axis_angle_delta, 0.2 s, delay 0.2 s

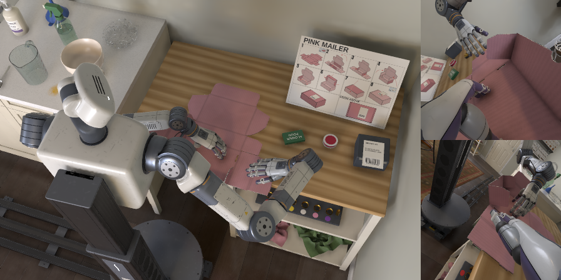R 279 -491 825, 0 5 -100, 3 100 5, 30, tips 56 104 74, 26 143 97, 4 153 102, -17 145 98, -39 121 88. L 351 -210 815, 1 -3 -100, 5 100 -3, 96, tips 15 13 122, 21 -104 125, 4 -107 125, -12 -107 121, -28 -105 102. Base. Camera -503 -559 2399, 49 19 -85, 26 -96 -7

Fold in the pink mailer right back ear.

right position: 3.6 -2.4 0.6; rotation: -0.28 0.05 -0.96 10.7; thumb: 0.0 0.1 0.0; index: 0.0 0.0 0.0; middle: 0.0 0.0 0.0; ring: 0.0 0.0 0.0; little: -0.1 0.2 -0.3
left position: -0.4 0.5 1.0; rotation: 0.25 0.23 0.94 3.5; thumb: 0.0 -0.4 0.1; index: 0.0 -0.2 -0.1; middle: 0.0 0.1 0.2; ring: 0.0 0.0 0.0; little: -0.1 -0.1 0.0
base: 0.0 0.0 0.0
